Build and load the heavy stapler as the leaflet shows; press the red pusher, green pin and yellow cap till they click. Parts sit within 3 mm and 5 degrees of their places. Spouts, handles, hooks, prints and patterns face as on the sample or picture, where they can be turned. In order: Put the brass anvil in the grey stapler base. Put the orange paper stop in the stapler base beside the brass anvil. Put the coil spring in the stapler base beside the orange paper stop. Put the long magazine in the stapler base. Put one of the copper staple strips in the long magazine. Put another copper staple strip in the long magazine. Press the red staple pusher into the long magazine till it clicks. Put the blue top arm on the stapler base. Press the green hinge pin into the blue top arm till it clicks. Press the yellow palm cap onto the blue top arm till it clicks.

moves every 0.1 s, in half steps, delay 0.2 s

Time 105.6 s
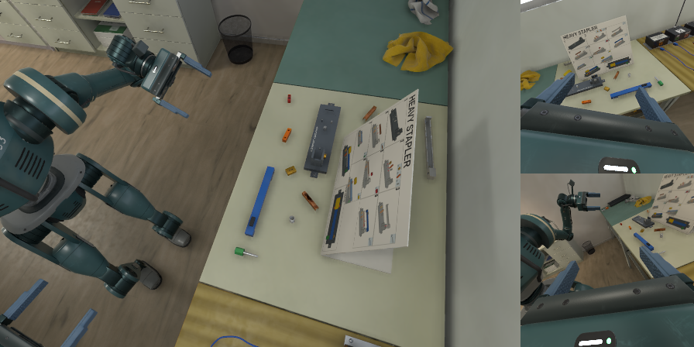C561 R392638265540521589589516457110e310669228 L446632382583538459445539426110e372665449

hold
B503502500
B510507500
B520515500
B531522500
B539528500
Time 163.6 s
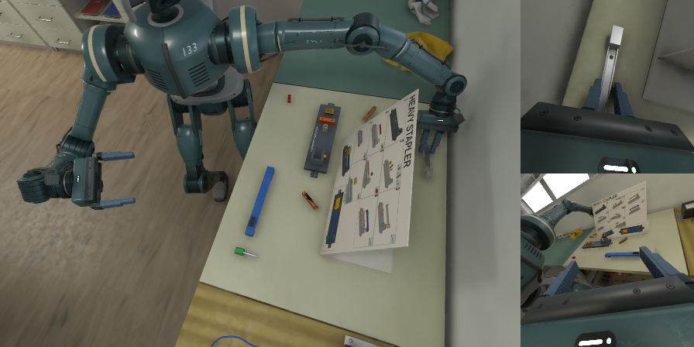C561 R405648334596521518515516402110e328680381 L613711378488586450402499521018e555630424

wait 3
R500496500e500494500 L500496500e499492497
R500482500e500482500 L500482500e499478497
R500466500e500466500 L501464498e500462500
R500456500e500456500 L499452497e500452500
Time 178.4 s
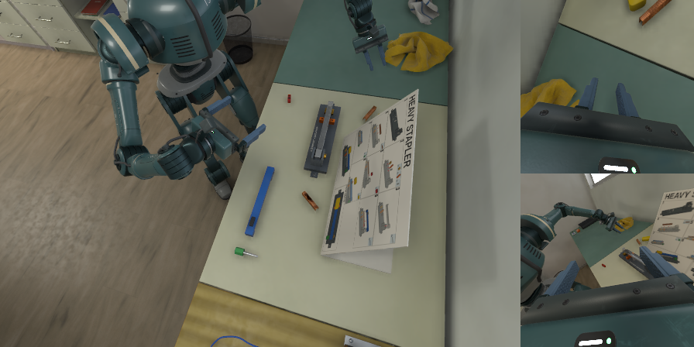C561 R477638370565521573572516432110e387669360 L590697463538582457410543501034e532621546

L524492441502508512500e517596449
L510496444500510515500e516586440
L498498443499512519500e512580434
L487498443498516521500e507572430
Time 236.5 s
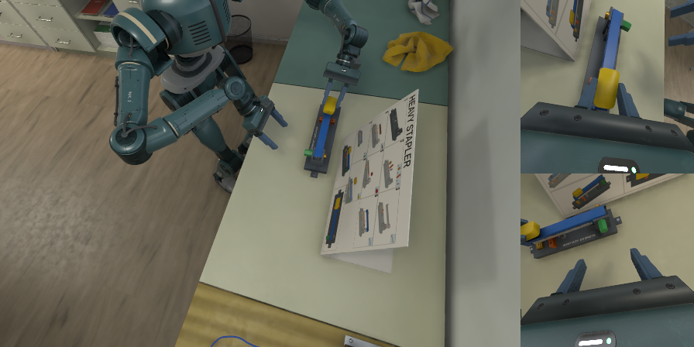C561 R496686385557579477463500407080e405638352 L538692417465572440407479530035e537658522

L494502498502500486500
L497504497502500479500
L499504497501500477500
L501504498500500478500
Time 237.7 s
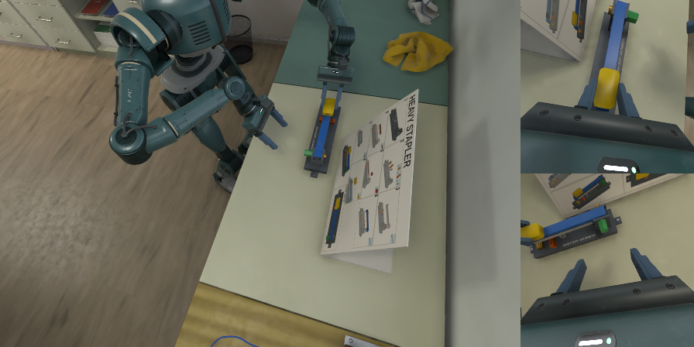C561 R496686385557579477463500407080e405638352 L538694417482579441404499529035e538657523

L499524502504500500500
L500524500
hold
hold
L500514500503500499500
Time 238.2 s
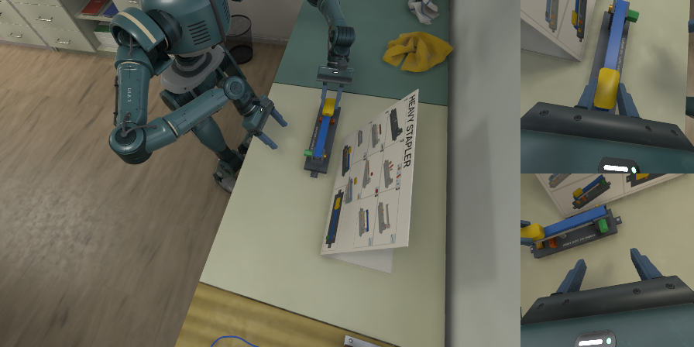C561 R496686385557579477463500407080e405638352 L538694417482579441404500529035e538657523

L500504500500500500510
L500502500500500500509
hold
hold
L500498500
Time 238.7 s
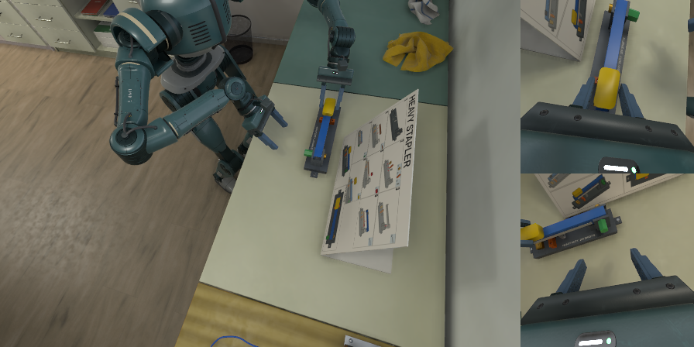C561 R496686385557579477463500407080e405638352 L538695417482579441404500529044e538657524

hold
hold
L500488500
L499472502500500500540
L504452512500500500540
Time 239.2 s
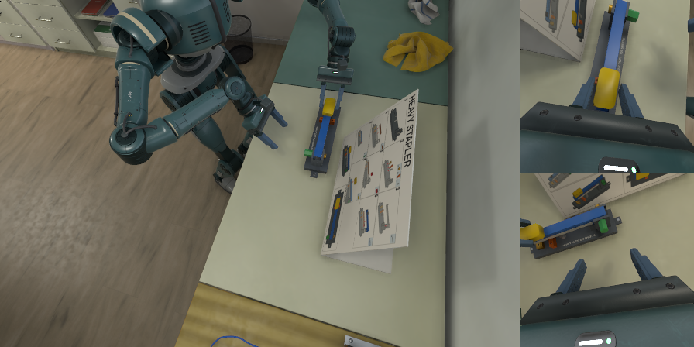C561 R496686385557579477463500407080e405638352 L538694417482579441404500529044e538657524

L508440527500500500540
L515440552500500500540
L520450571500500500540
L523456576500500500538
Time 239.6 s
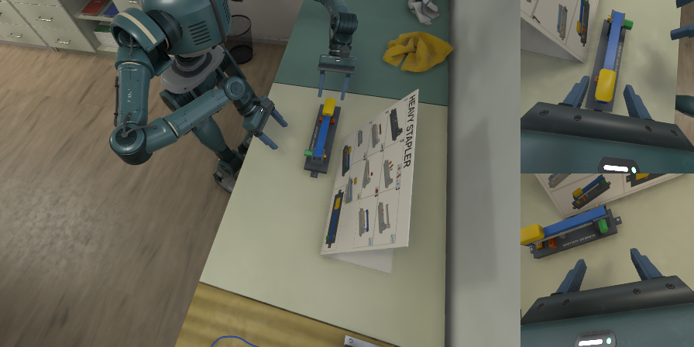C561 R496686385557579477463500407080e405638352 L539684421482579441404500529067e539653526

L519462569
L514472551
L510480532
L505490515
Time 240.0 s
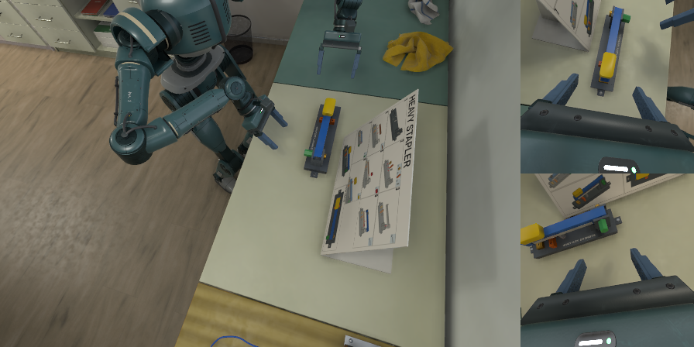C561 R496686385557579477463500407080e405638352 L543676434482579441404500529099e539648539

hold
hold
hold
hold
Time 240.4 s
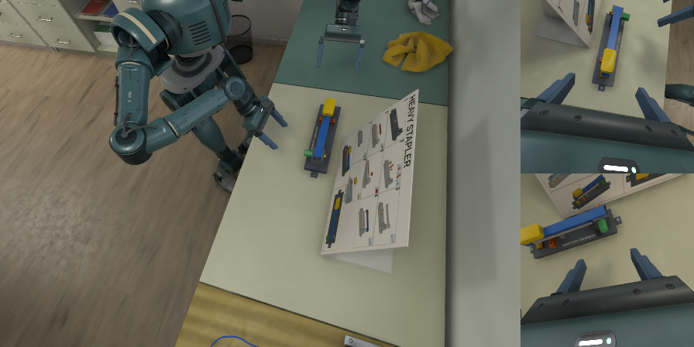C561 R496686385557579477463500407080e405638352 L544673439482579441404500529110e538646543

hold
hold
hold
hold
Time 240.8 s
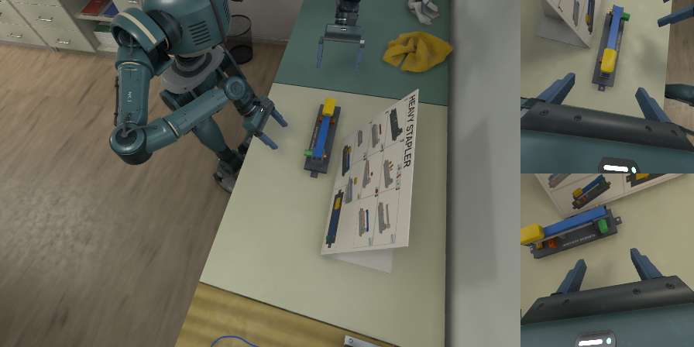C561 R496686385557579477463500407080e405638352 L544673439482579441404500529110e538646542

hold
hold
hold
hold
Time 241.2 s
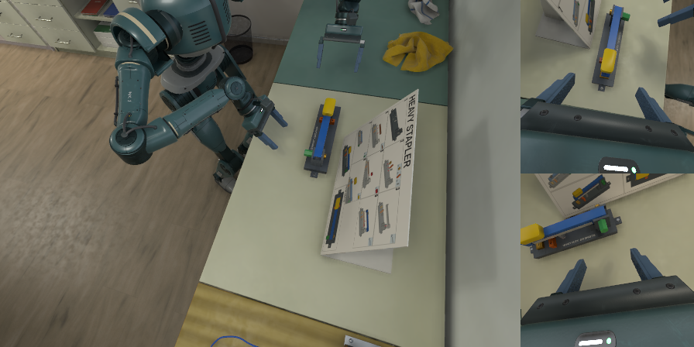C561 R496686385557579477463500407080e405638352 L544673439482579441404500529110e538646542

done
